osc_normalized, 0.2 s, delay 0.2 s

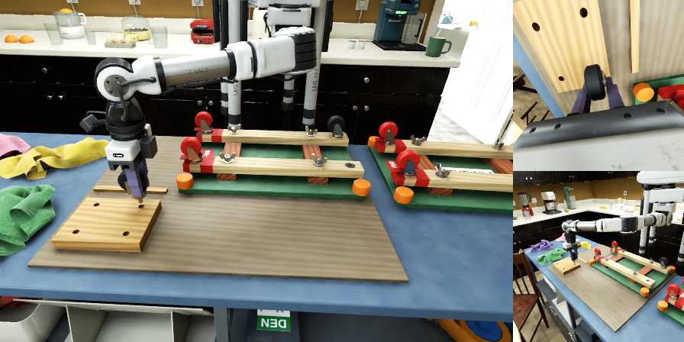R 676 -446 887, 0 0 -100, -97 25 0, 26. Base. Camera 1240 -329 1263, -82 19 -54, 22 98 2

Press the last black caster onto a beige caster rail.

[-0.011, 0.257, 0.043, 0.000, 0.000, 0.000, 1.00, 0.000, 0.000, 0.000]
